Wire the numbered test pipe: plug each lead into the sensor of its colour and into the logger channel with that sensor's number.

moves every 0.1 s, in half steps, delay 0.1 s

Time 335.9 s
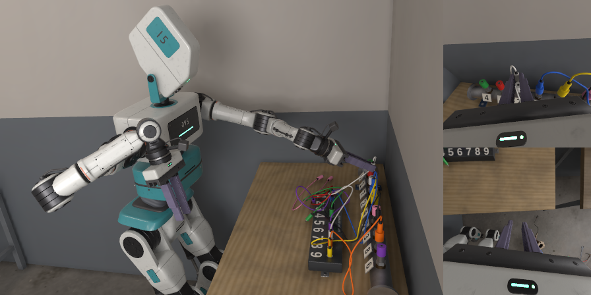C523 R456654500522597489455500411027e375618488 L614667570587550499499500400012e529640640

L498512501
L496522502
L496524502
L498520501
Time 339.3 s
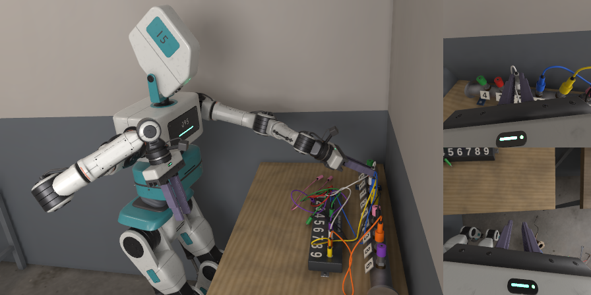C523 R456654500522597489455500411027e375618488 L614671570586550499499500400012e529642641

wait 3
L498514501
L498528501
L498538501
L498542501
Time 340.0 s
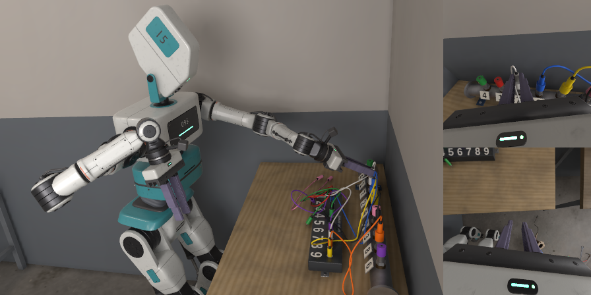C523 R455653500522597489455500411027e375618488 L614672570588548499500499400012e529643641

L498538501
L498534501
L500520500
L500506500
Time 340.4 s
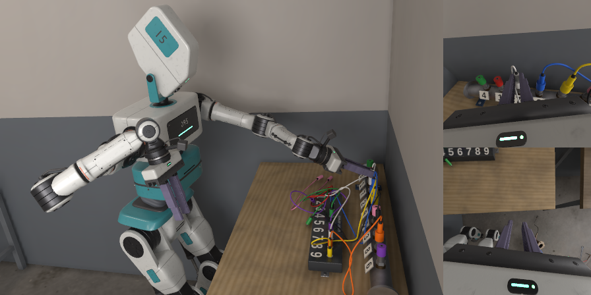C523 R455653500522597489455500411027e375618488 L614673570588547499499500400012e528644641

L500502500
hold
hold
L500502500500500500515
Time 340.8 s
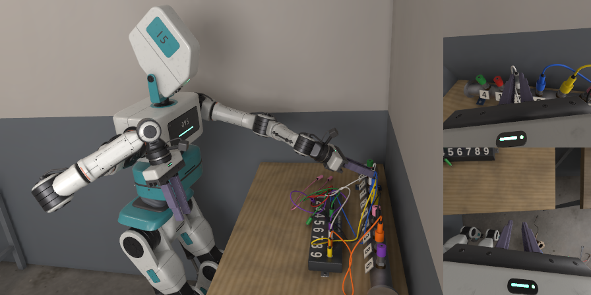C523 R456654500522597489455500411027e375618488 L614673570587550500500500400012e528643641

hold
hold
hold
hold
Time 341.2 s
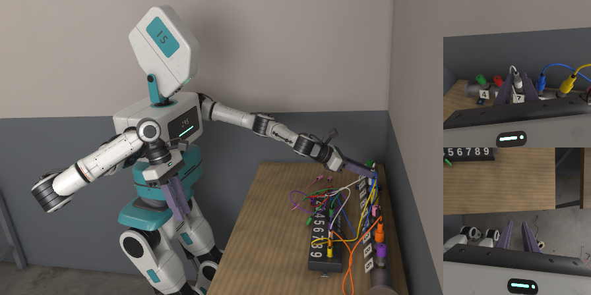C523 R456654500522597489455500411027e375618488 L614673570587550500500500400027e528643640

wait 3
L483492502
L462484501
L441480502
L427480505499498503500e505502520
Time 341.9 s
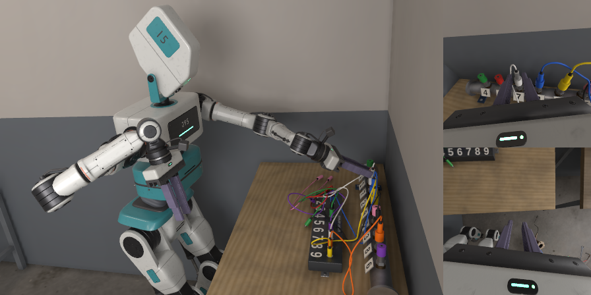C523 R456654500522597489455500411027e375618488 L610671570587550499499500400027e529643642

L419482506500494509500e503496505
L416486510500490518500e499492485
L413492509500484527500e494490474
L411494510498480532500
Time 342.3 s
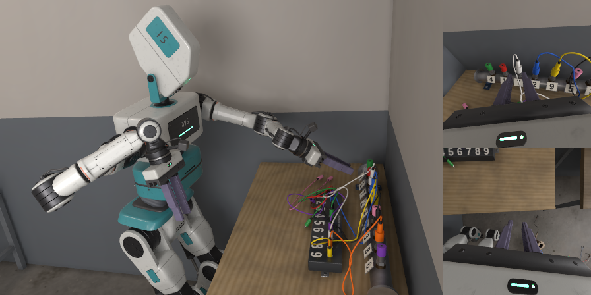C523 R456654500522597489455500411027e375618488 L593667572583556502503499400027e529643644

L410496511496480533500
L410498511496480533500e497474475
L411500510496482533500e513430496
L413500509495482531500e518412505
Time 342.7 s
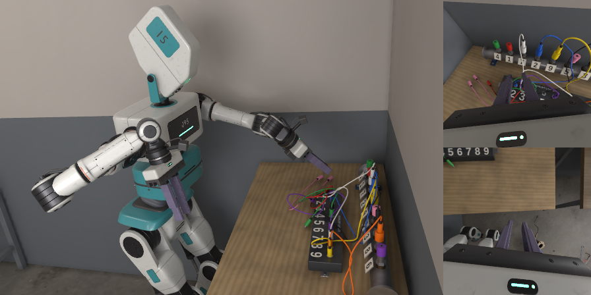C523 R456653500522597489455500411027e375618488 L573666574567574511517499402027e528640638

L413508514493480532500e512428507
L411518514492478533500e507456510
L420534515489478532500e507478514
L435554514487480533500e509498522
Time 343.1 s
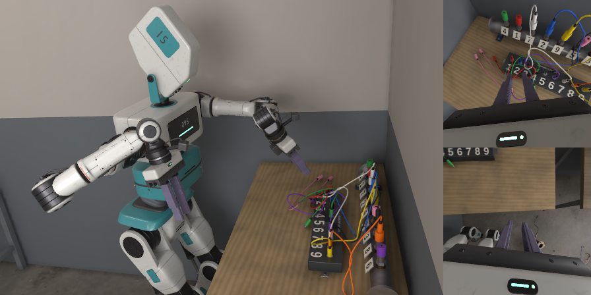C523 R456653500522597489455500411027e375618487 L554668577547587515531500405027e531626640

L461562512488482530500e510506529
L486558507490486525500e508506525
L499536503494492514500e505504520
L502514499496496506500
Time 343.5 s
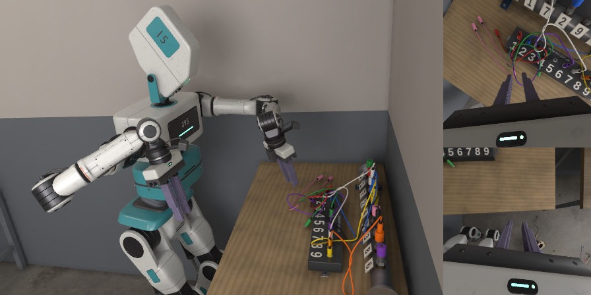C523 R456653500522597489455500411027e375618488 L545680579526596512544500410027e533626645

hold
hold
hold
hold
L499522512e503498512
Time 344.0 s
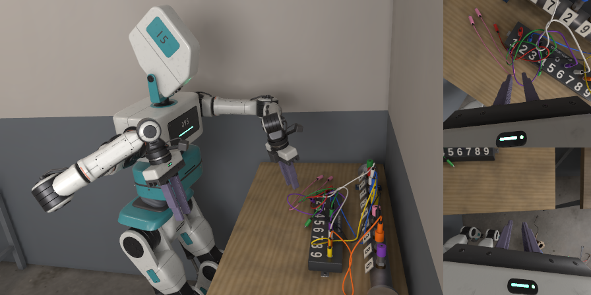C523 R456654500522597489455500411027e375618488 L545682579523597511545500411027e533626646

L501544520e506498522
L507552519
L509548509
L509540505
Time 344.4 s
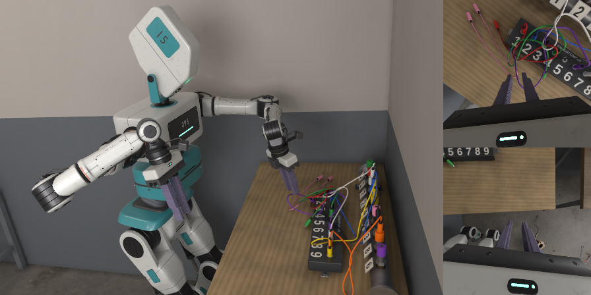C523 R456654500522597489455500411027e375618488 L546691583523597511545500411027e534627650

L506528504
L505514502
hold
hold
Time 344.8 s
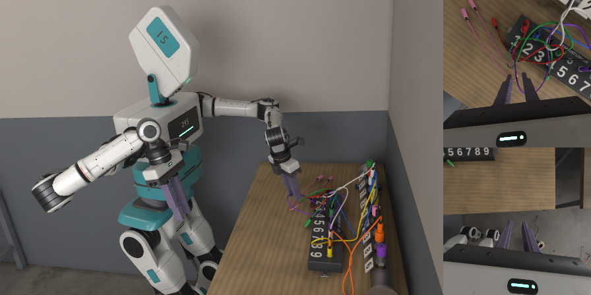C523 R456654500522597489455500411027e375618487 L547696583523597511545500411027e534631651

L498500501
L498500501500500500473
hold
hold
hold
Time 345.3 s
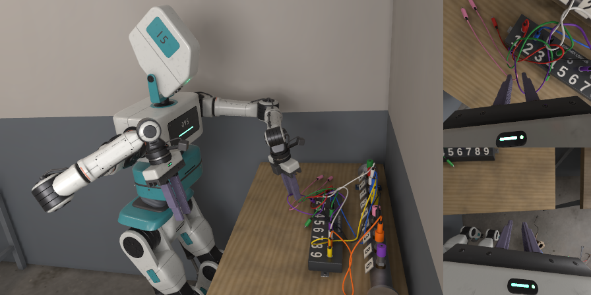C523 R456654500522597489455500411027e375618487 L547696583523597511545500411027e534631651

hold
hold
hold
hold
L488500495
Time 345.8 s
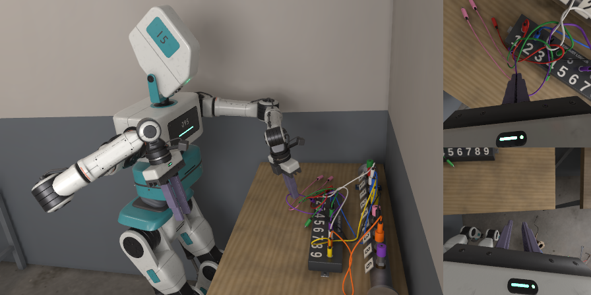C523 R456654500522597489455500411027e375618487 L547696583523597511545500411003e534631651

L474498488499496503500
L461498484498494505500
L455496480498494505500
L452496479497494504500
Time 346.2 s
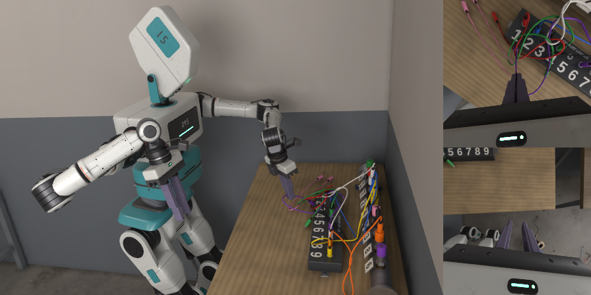C523 R456654500522597489455500411027e375618487 L542695581521597511547500412003e533631649

L452496479497494504500
L452496479498494505500
L455496480498494505500
L458498483498494505500e494500483
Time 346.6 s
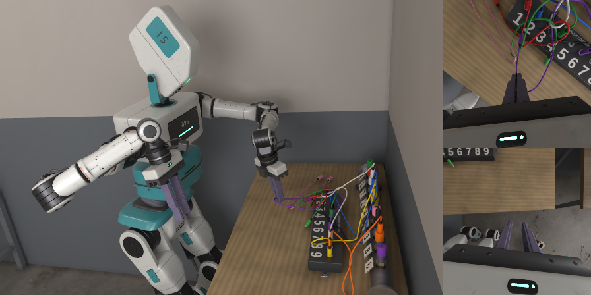C523 R456654500522597489455500411027e375618487 L531694576517598510551500414003e532633644

L466498485497496504500e495498485
L480498490e497496488
Le499500498
hold
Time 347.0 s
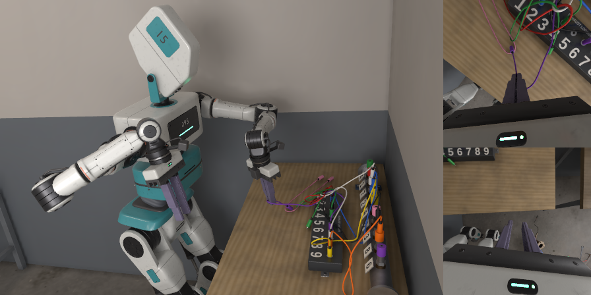C523 R456654500522597489455500411027e375618488 L524694573515598510554500416003e531632640

hold
hold
L490488507e504480505
L480476514500498500500e507468510
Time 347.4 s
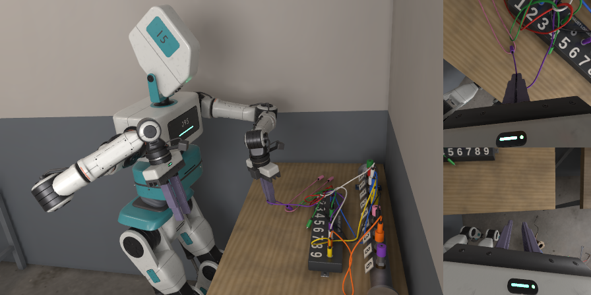C523 R456654500522597489455500411027e375618488 L524694573515598509554500416003e531632640

L471470523500492500500e507474514
L467476532499488503500e508472516
L470492539499482503500e510474524
L475510544499478503500e509494531
